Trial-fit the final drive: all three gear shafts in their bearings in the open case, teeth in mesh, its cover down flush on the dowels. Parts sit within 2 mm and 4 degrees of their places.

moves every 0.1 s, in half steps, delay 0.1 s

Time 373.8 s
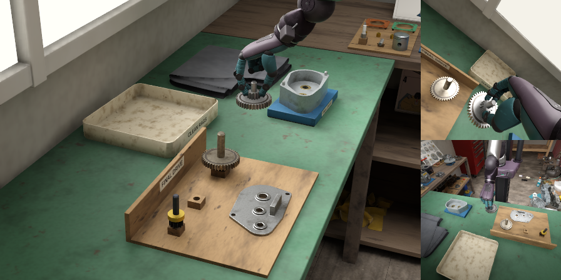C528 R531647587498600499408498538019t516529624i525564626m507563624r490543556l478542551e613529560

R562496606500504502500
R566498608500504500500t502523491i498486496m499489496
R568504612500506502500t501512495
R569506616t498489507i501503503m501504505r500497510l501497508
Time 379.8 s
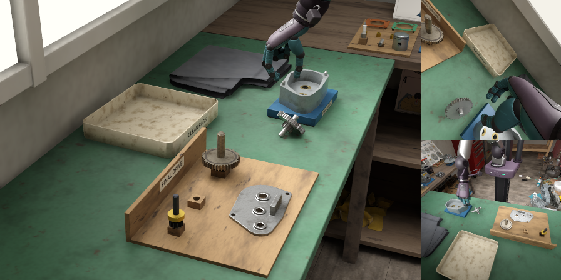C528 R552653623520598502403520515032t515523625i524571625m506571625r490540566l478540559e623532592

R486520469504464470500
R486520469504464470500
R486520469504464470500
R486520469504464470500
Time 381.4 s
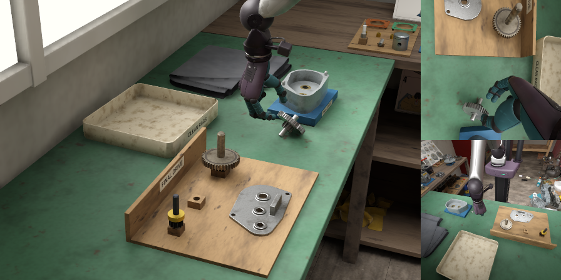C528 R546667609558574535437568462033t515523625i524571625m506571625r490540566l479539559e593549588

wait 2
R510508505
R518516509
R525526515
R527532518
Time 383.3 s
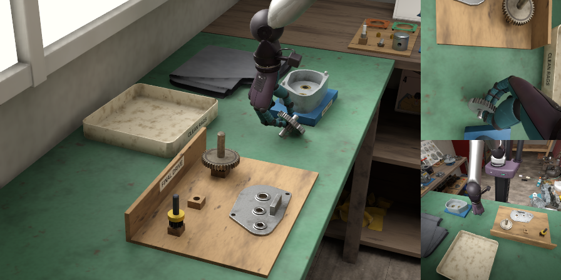C528 R552675612558574535437568462017t515531624i524564625m506562625r490540566l479539559e593551591

Ri500496500m500495500
Rt499504500i500496500m500499500
Rt499505500i500496501
Rt500500499i500496500
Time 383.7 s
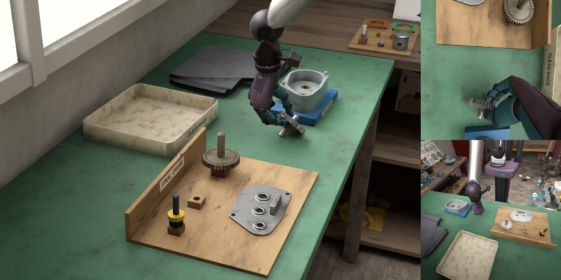C528 R552675612558574535437567462010t515535625i524560625m507559626r490540566l479539559e593551591

Rt501506498i500498499m500495498
Rt502514495i499494497m499491496r500500498l500500498
Rt502522492i498491496m499488495r500500497
Rt502522491i498490496m499488495l501500497
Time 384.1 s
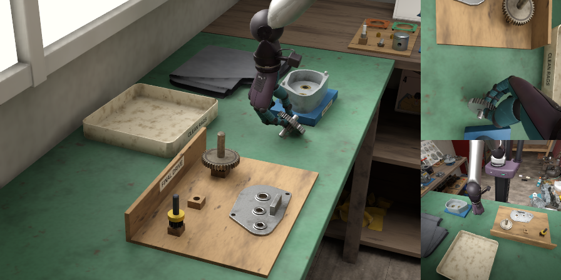C528 R552675612558574535437568462008t515536624i524559625m506559625r490540565l479539558e593551591

Rr500500497
Rr500500497l501501498
Rl500500498
Ri498490496r500500497l500500498
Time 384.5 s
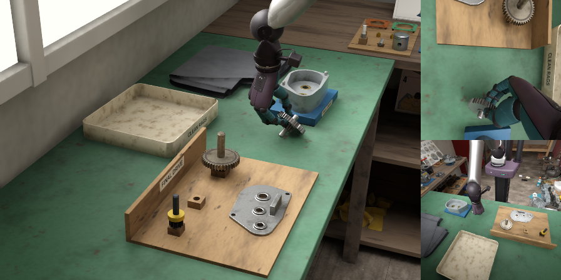C528 R552675613558574535437567462007t515537624i524558625m506558626r490540561l479540555e593551591

hold
Rr500501497l500501498
hold
R502500500e509504521
Rr500501498l500501498e516506537
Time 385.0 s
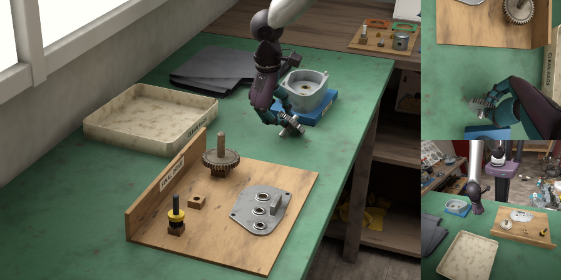C528 R552675613558574535437567462007t515537624i523558625m506558626r490541558l479541553e593551591

Re521510547
R502498502500500502500e523508545
R504496502498500506500r499502499e524502535
R508494504495500510500e528494528
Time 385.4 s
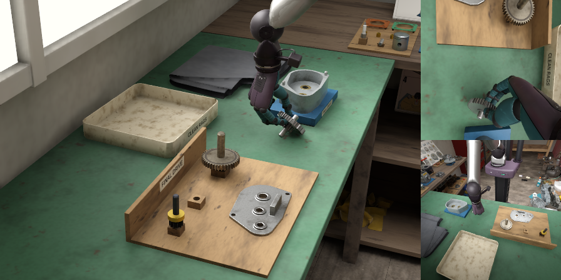C528 R552675613558574535437567462007t515537624i523558625m506558625r490541556l478542551e596552597

R512490507491500516500
R516486509489500519500
R518484509487500523500
R518484509487500523500
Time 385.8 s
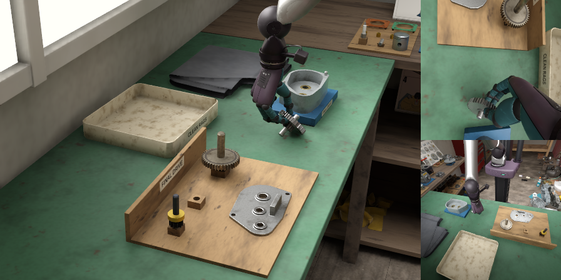C528 R553674613552579532432561459007t515537624i523559625m506558626r490543556l478542551e602550602

R516484509485500525500
R515484511485502525500
R515484511485504525500
R515484511485504525500
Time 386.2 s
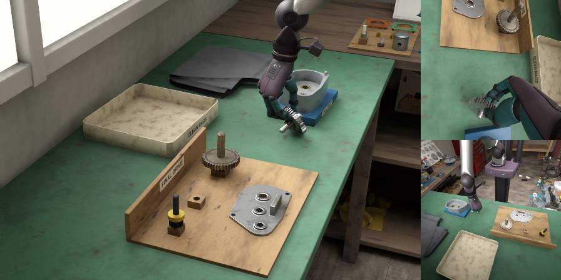C528 R555672615540588524424547455007t515537624i523559625m506558626r490543556l478542551e612548608

R514486509484504527500
R512486509484506527500
R504482508486512527500
R496482506489518525500
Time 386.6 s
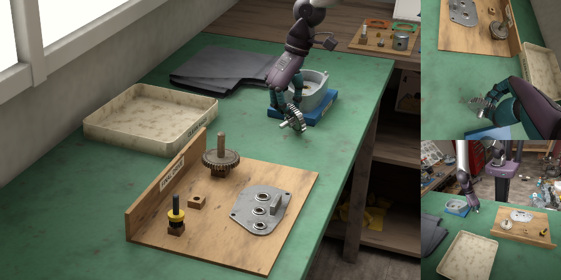C528 R556671616526595515417530453007t515537624i523559625m506558626r490543556l478542551e624548616

R488486501491522523500
R484490499491524522500
R482490499491526522500
R482490497493526522500
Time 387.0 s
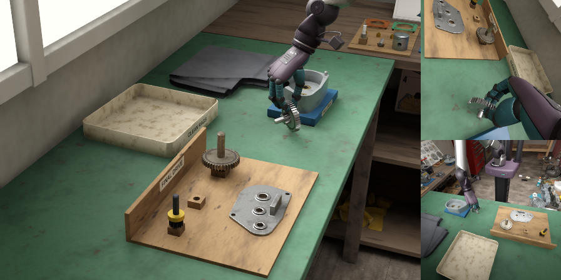C528 R554669616514599507409515462007t515537624i523559625m506558626r490543556l478542551e632550620

R482490497493528522500
R482492495493526522500
R482496495495526520500
R482498491497526520500
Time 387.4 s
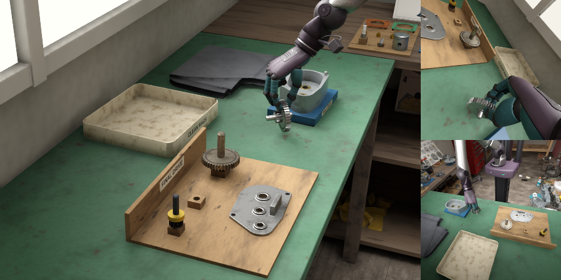C528 R551668616503600502403504474007t515537624i523559625m506558626r490543556l478542551e637552623

R481500489499526518500
R483502487499526518500
R483502489499524518500
R483502489499524518500
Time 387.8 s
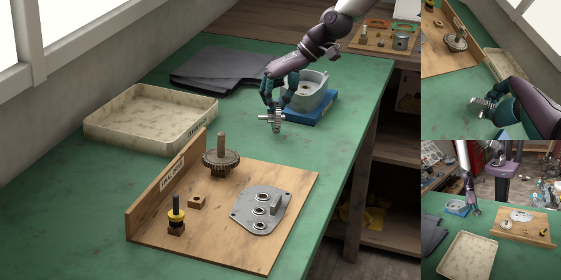C528 R547668615492600500401492489007t515537624i523559625m506558626r490543556l478542551e638554625

R487500489499524520500
R493504488499520522500t502520493i498489496m499488494e506536526
R505506490500514526500
R512508493502508528500
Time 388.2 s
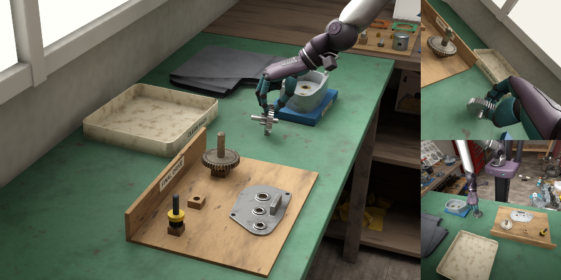C528 R544669613480598501402480505007t515537624i523559625m506558626r490543556l478542551e638558628

R520510495502506530500
R522508495502504532500
R522510495502502530500
R522512495502502530500
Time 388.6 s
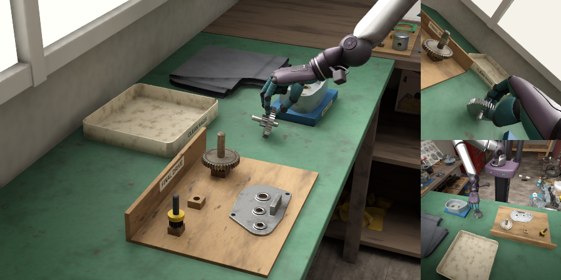C528 R545671612464593504407464509007t515536624i523558625m506558626r490543556l478542551e647571637

R520514495502502528500
R522516495502500528500
R520518495502500526500
R518520497502500526500
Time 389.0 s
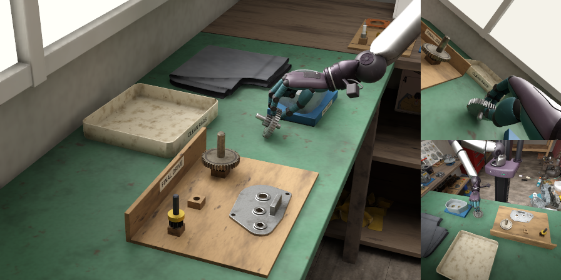C528 R548672611449586506415449509007t515536624i523558625m506558625r490543556l478542551e660588642

R516522497503500522500
R514520499503500522500
R512518499503500520500t502522491e557594485
R512518497501498518500
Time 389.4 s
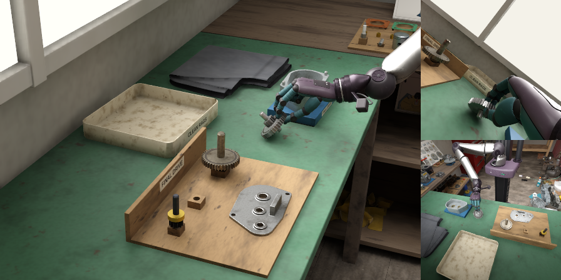C528 R551674611437577507423437508007t515536625i523558625m506557625r490543556l478542551e671605643

R512518497501498518500
R512516497501500518500
R510514497501500516500i499491497m500491496
R506510496501500512500
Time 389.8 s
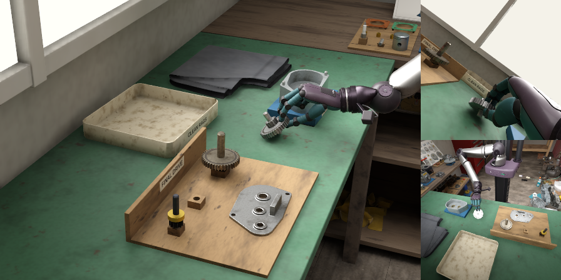C528 R553677611429570508431428507007t515535625i523557624m506556624r490543556l478542551e680619639

R504508498
hold
hold
R500500500500500500500
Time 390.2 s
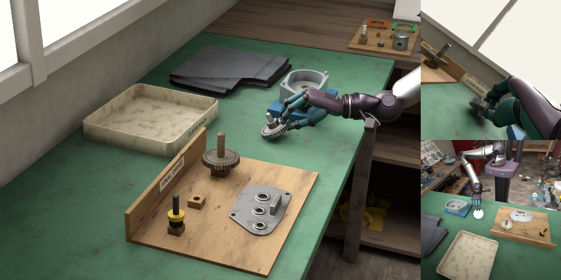C528 R554678611425566508435424507007t515535625i523556624m507556624r490543556l478542551e683625637

hold
hold
R498502498t501521492i499493497m499493497
Rt500510497i499497499m500497499
Rt500499500i500501500m500501500
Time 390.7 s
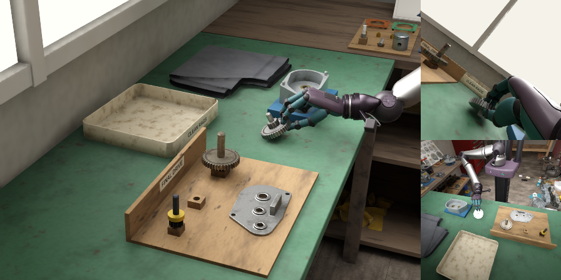C528 R554678611425565508435424507007t515535625i524556624m506556624r490543556l478542551e683625637

Rt500498500i500503500m500503500
Rt500497499i500505500m500505500
Rt500489499i500513501m500513501r500499502l500499501
Rt500487498i500514501m500515501r500498506l501498506
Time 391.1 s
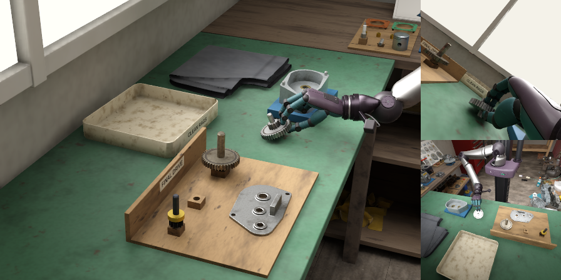C528 R553679611425566508435425507015t515529625i523559624m506559624r490543556l478542551e683625637

Ri500511501r500499505l500499504
Rt500496500m500507500r500499503l500499503
Rt500501501m500502500r500498504l500500502
hold
